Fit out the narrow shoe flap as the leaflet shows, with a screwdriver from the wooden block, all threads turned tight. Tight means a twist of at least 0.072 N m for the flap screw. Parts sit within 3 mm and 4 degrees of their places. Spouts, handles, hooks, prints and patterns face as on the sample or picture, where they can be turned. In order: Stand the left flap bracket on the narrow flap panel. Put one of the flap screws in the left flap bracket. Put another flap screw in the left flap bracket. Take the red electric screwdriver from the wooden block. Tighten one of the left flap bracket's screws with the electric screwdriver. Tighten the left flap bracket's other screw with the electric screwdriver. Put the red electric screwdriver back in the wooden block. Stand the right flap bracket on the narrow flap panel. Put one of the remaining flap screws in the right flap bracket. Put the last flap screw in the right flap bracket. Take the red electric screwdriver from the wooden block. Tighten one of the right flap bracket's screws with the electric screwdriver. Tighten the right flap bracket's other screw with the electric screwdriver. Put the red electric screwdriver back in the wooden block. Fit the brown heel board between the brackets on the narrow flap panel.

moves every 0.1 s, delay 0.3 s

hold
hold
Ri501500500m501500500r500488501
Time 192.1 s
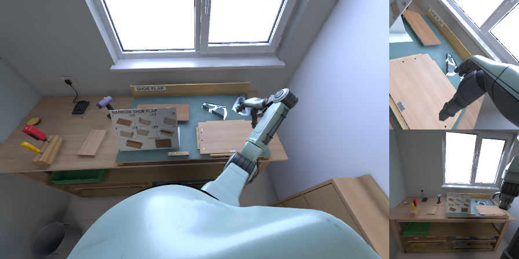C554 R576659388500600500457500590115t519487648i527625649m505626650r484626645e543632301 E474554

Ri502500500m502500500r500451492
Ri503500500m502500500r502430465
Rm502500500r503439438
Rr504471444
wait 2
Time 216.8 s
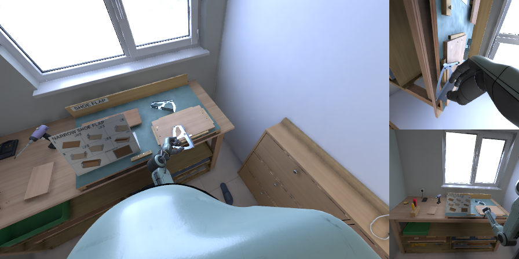C554 R477703366573553543441516579022t520535649i531576650m508577650r487548580e495666243 E474554

R496506494495489486500
R495506494495489487500
R495506494496489487500
R496506495496489487500
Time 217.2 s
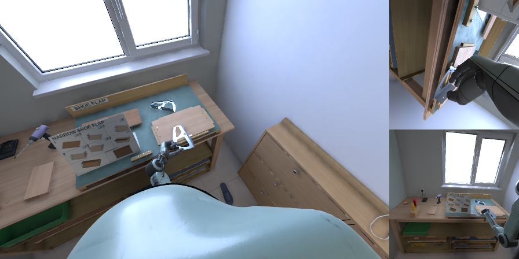C554 R475704363575540553434536566022t520535649i531576650m508577650r487548580e496666241 E474554

R496507495496489486500
R496507495496489486500
R496507495495489487500
R496508496495489487500
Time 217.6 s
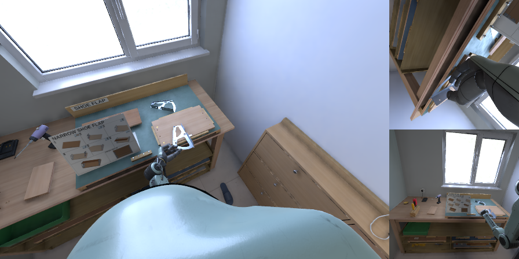C554 R473707361572528564433553552022t520535649i531576650m508577650r487548580e497666239 E474554

R497508496496489486500
R498507497496489486500
R498507497496489487500
R498507497496489487500
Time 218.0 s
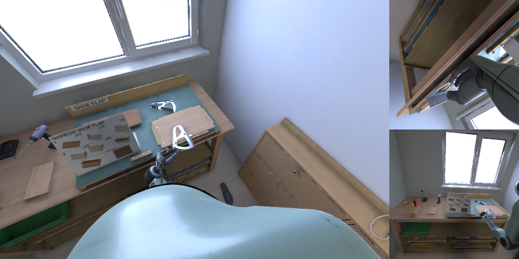C554 R471710360565518574439571536022t520535649i531576650m508577650r487548580e498666238 E474554

R499507498497490486500
R500507499497490486500
R501507500496489485500
R502506500496489485500
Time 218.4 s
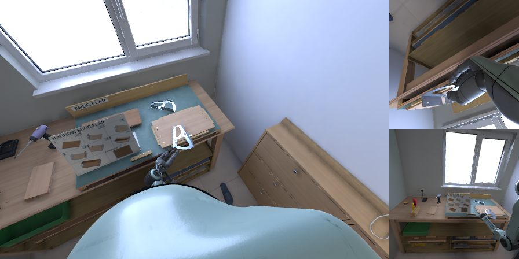C554 R470712359554509583451584523022t520535649i531576650m508577650r487548580e498666237 E474554

R503505500497490486500
R504505501497491486500
R505505503497491485500
R505504504497491485500
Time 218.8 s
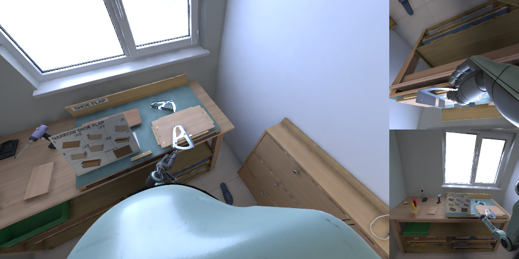C554 R470715360541503591469594511022t520535649i531576650m508577650r487548580e499666236 E474554

R506503504497492486500
R507502504497493488500
R506501503498495491500
R504501502499497494500
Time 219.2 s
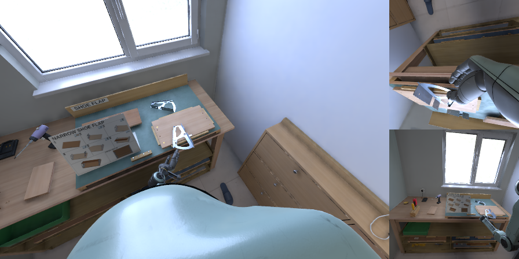C554 R472717361529500596490599503022t520535649i531576650m508577650r487548580e499666237 E474554

R502500501500498497500
hold
hold
R500500500
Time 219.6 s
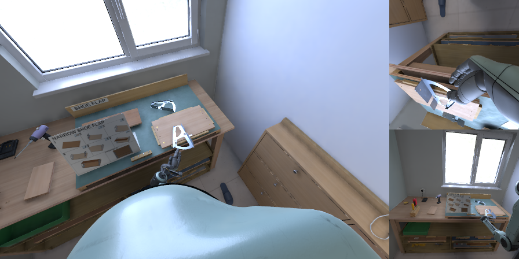C554 R473717362523499597500600501022t520535649i531576650m508577650r487548580e498666236 E474554

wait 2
R503499504499499500500
R505498509
R505498513
R505499514
R504499512
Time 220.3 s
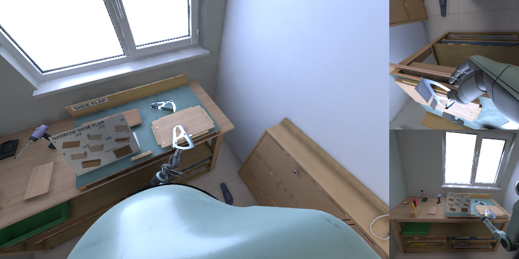C554 R474717364522499598500600501022t520535649i531576650m508577650r487548580e498666237 E474554

R502499510500499500500
R501500506
hold
hold
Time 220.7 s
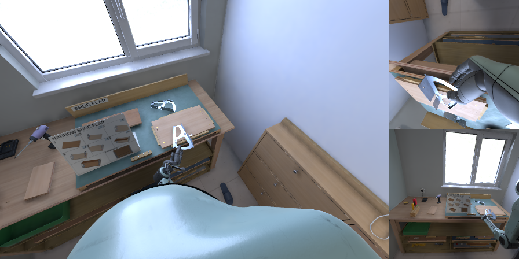C554 R476716369521499598500600501022t520535649i531576650m508577650r487548580e496666240 E474554

Rt500502500i500498500m500499500
Rt500505500i500495500m500495500
Ri500495500
Rt500505500i500494500m500495500
Rt500504500i500494500m500495500
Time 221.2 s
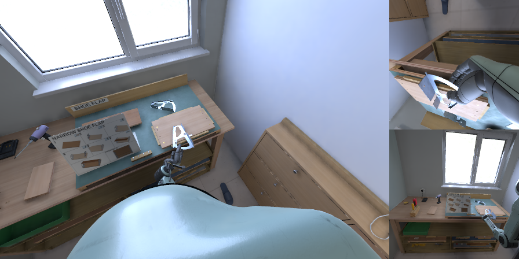C554 R476716370521499598500600501021t520536649i531575650m508576650r487548580e496666240 E474554

Rt500504500i500494500m500495500
Rt500504500i499500500m500495500
Rt500504500m500495500
Rt499505500m500495500
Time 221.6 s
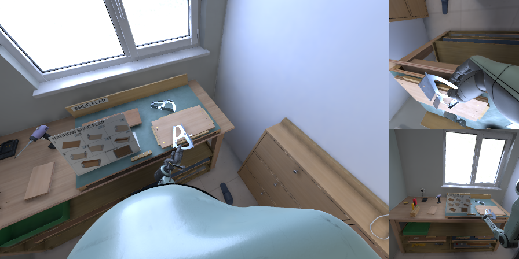C554 R476716370521499598500600501008t520542649i531569651m508570650r487548580e496666240 E474554

Rt499505500m500500499
Rt500501499i500498499m500499499
Rt502513495i499491497m500492496r500500498
Rt503526488i498485494m499485493r500500496
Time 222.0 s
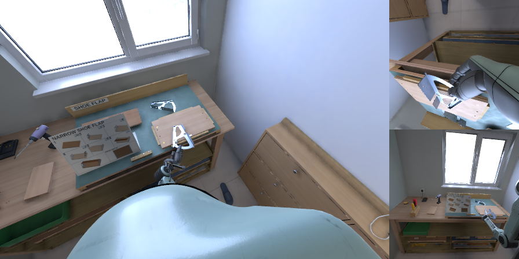C554 R476716370521499598500600501002t520547649i530569650m508565651r487548580e496666240 E474554

Rt505535482i497482493m498481490
Ri497484493r500500496
Rr500500497
Rt503533483r500500497
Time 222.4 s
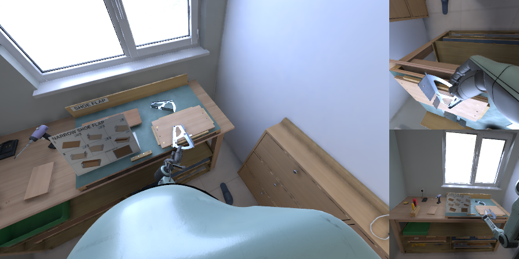C554 R476716370521499598500600500000t520550648i530565649m509565650r487548577e496666240 E474554

Rr500501497
hold
Rm495482490r500501497
hold
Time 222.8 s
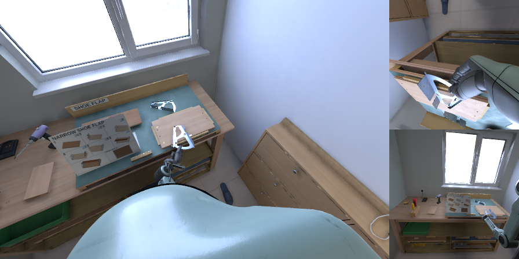C554 R476716370521500598500600500000t521550647i531565649m511564649r487549572e496666240 E474554

R500499500t504533483r500501497
R501497500498500502500
R502494500497500505500
R502491501497500507500r500502499
R502490501496500508500
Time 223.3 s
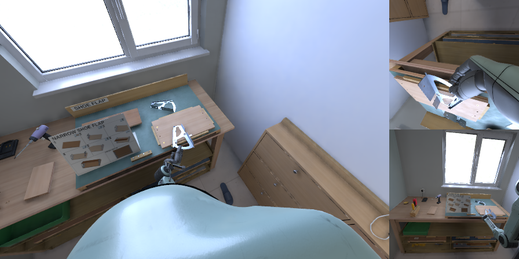C554 R476716370521500598500600500000t520550647i530565649m507564650r487550569e496666240 E474554

R502490502496500508500
R503490502496501509500
R503489502495500509500
R503488501495500509500
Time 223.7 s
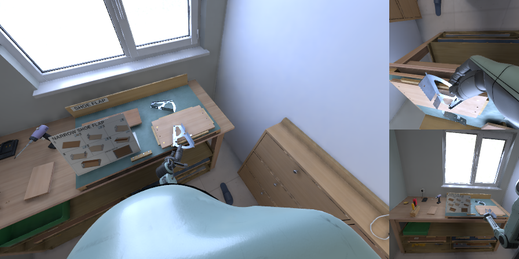C554 R477713371520509598489599493000t520550647i530565649m507564649r487552568e496666239 E474554

R503488502495500510500
R503488502495500510500
R503488502496500510500
R503488502495500510500
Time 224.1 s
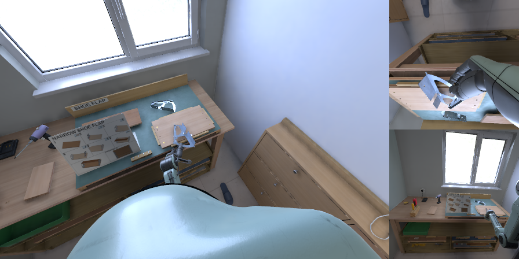C554 R478709371518519596474596486000t520550647i530565649m507564649r487552568e496666240 E474554

R504488502494500510500
R503486503494501511500
R501486504494501513500
R500485505493500515500
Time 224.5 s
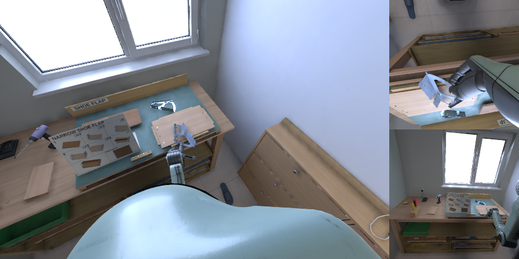C554 R479704372514530594459589478000t520550647i530565649m507564649r487552568e495666243 E474554

R498485506492500516500
R497484507493500515500
R496485506493501515500
R496486506492501516500
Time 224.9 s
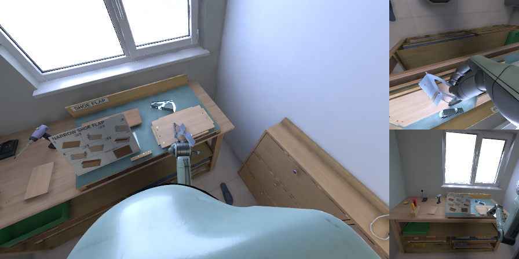C554 R479698373507543590442575469000t520550647i530565649m507564650r487552568e494665250 E474554

R496485506492500516500
R496485506492500515500
R497486506493500515500t504533484
R497487506493500516500
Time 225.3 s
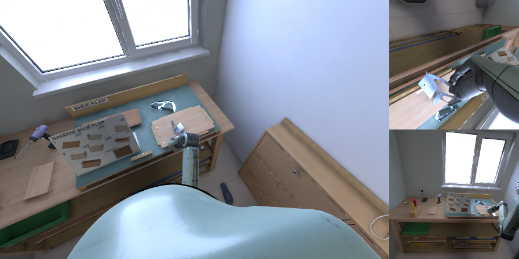C554 R477692376496554584425554461000t520550647i530565649m507564650r487552568e496664260 E474554

R495486506492500516500
R492487506493500515500
R480491505494501514500
R467496503496501513500
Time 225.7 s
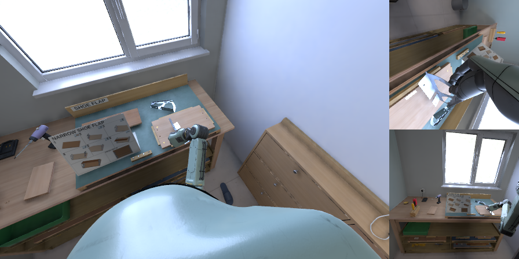C554 R475686378482561577415530456000t520550648i530564649m507564650r487552568e498662269 E474554

R460501501499500510500
R458504499501500507500
R459505499501501505500
R464505499501501505500
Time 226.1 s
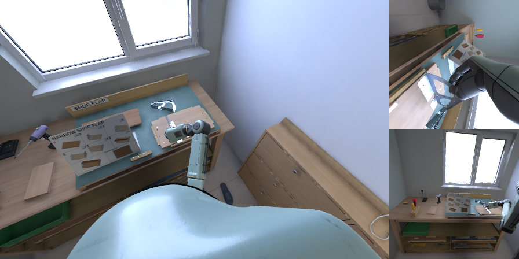C554 R463683380470563572411508456000t520550648i530565649m507564650r487552568e497661272 E474554

R472504499502500504500
R481503499502500503500
R490501499
hold
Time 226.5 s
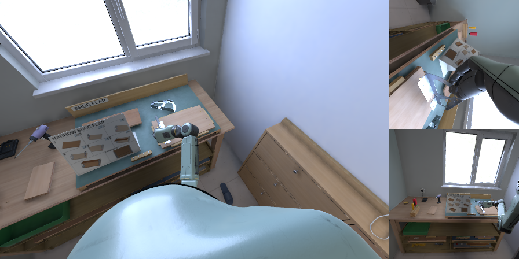C554 R447685380466560572410501457000t520550648i530565649m507564650r487552568e494662270 E474554

hold
hold
hold
R499505499501499500500
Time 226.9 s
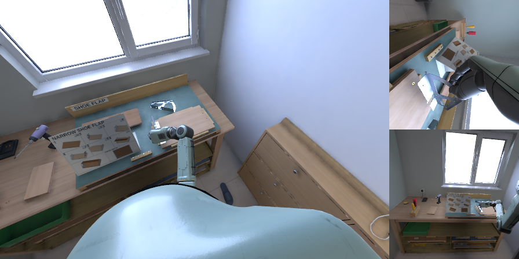C554 R442686380465559573410500457000t520550648i530565649m507564650r487552568e493662270 E474554

R498511499502498500500
R498512499502497499500
R499509499
R499505499501499500500
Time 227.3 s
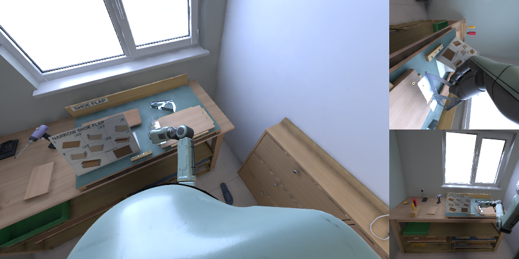C554 R442688380464558573410500456000t520550648i530565649m507564650r487552568e493662270 E474554

Rt503532484i496484493
hold
R501499500500500500500
hold
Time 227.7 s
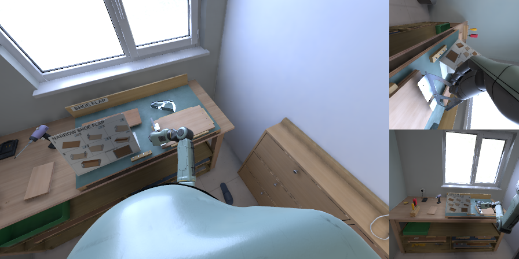C554 R441691379463558573412501453000t520550648i530565649m507564650r487552568e493662270 E474554

R500499500
hold
hold
R500501500500497499500
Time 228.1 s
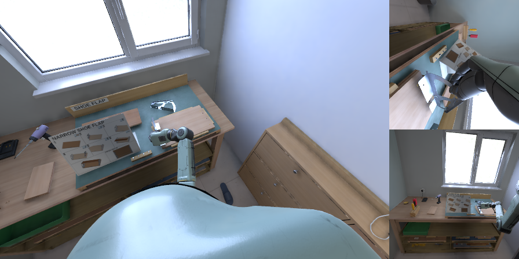C554 R442691379463558572412501453000t519550647i528565649m507564650r487552568e493662270 E474554

R500503501499494499500
R500504501499495499500
R500503501
R500503500
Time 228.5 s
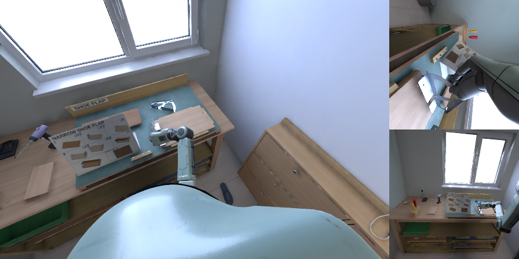C554 R441692380460559570414502449000t519550647i528565649m507564650r487552568e493661273 E474554

R500502499
R500502499
R500503499
R500504500
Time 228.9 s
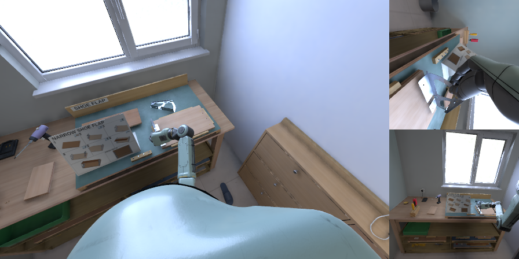C554 R441694380459560569415502448000t519550647i528565649m507564650r487552568e493661274 E474554

R500504500
Rt503531484i499483492
hold
hold
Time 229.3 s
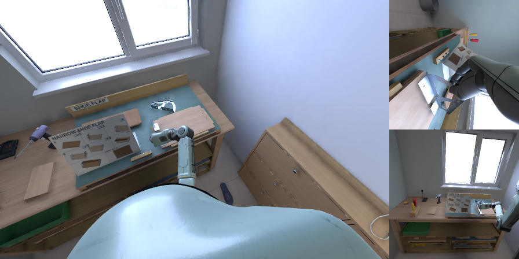C554 R441695380459559569415502448000t519550647i528565649m507564649r487552568e493661273 E474554

hold
hold
R501497500498500499500
R501493500496500499500
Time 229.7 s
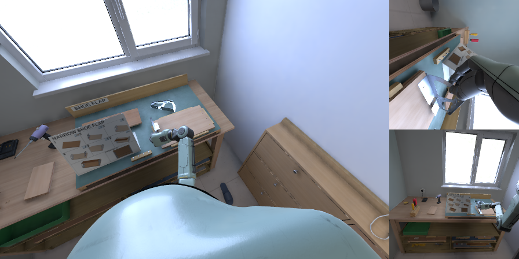C554 R441695380459559569415502448000t519550647i531565649m507563649r487552568e493661273 E474554

R500491501495500499500
R500491500496500498500
R500494500498500499500
R500497500499500500500
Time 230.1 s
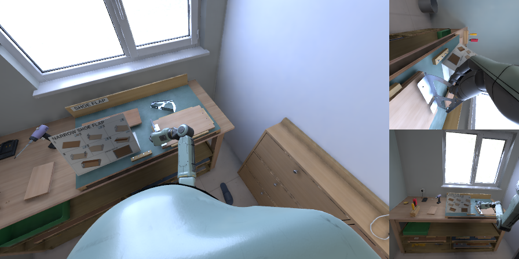C554 R442693380460563566415500448000t519550647i531564649m507564650r487552568e493660275 E474554

R500499500
hold
hold
hold
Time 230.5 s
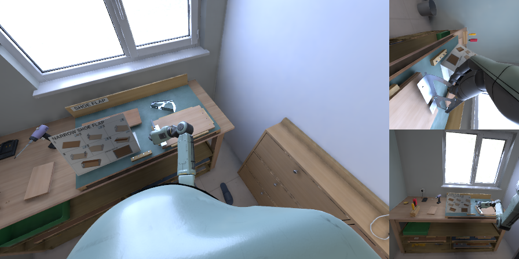C554 R441692380461565565415500448000t519550647i531564649m507564650r487552568e493660276 E474554

hold
R500501499503501503500
R500502499505501506500
R500503499m499482489
R500502499
R500503499
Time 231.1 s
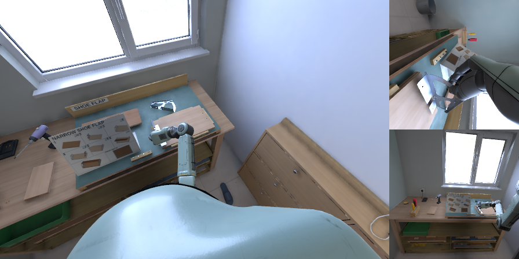C554 R441692379459561567414498449000t519550647i531564649m507564650r487552568e494661274 E474554

R500503500m496483490
R500503500
R500504499
R500505499
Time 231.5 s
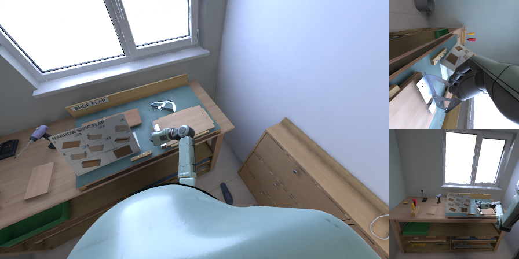C554 R441693380458560568414498448000t520550647i531564649m511563649r487552568e494661274 E474554

R500503500
R500501500
hold
hold
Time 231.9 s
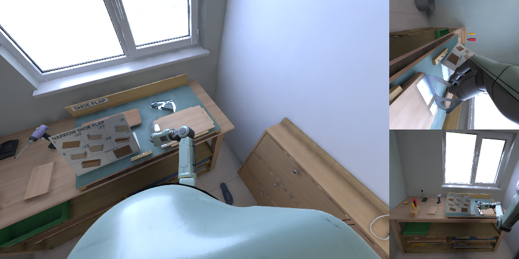C554 R441695380458560568414498449000t520550648i531564649m511563649r487552568e494661274 E474554

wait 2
Rt500517494i498492497m497491496
Rt500499500i500499500m500499500
Ri500501500m500501500
hold
Rt500501499i500501499m500501499
Rt500500499i500501499m500501499
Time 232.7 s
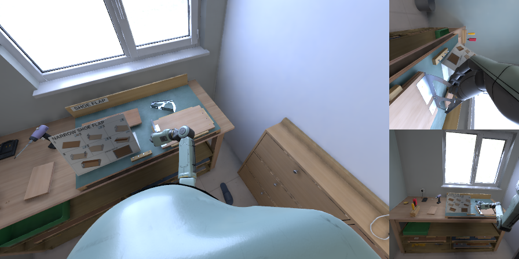C554 R441695380458560568414498449000t520548648i531565649m511564650r487552568e494661274 E474554

Rt500496499i500505500m501505499r500500501
Rt500491500i500511501m500511500r500498505
Rt500490501m498510501r500497508
Rt500493501r500497508
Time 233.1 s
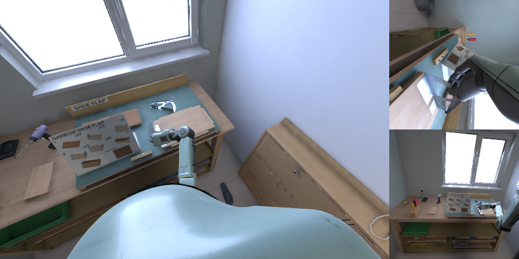C554 R441695380458560568414498449001t520546648i531566648m512566649r487552568e494661274 E474554

Ri500501501m497501501r500499506
Rm498500500r500499504
hold
Rr500500502
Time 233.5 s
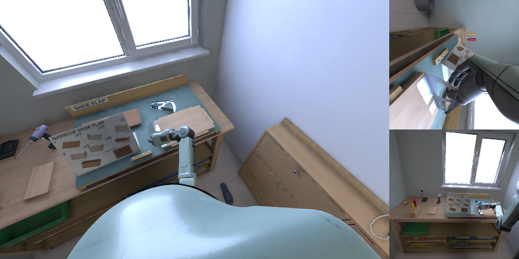C554 R441695380458560568414498449021t520537648i531577649m510576650r487549576e494661274 E474554

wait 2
R504494492
R509487485
R510486484
R508488487
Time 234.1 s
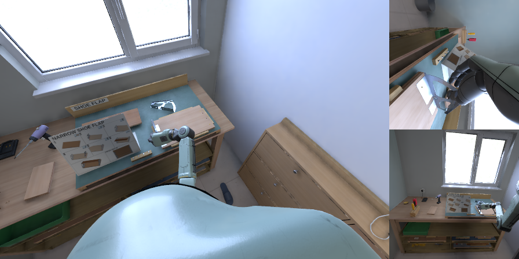C554 R442695379458560568414498449021t520536648i531576650m508576650r487549580e494661272 E474554

R504494493
R501499499
hold
hold
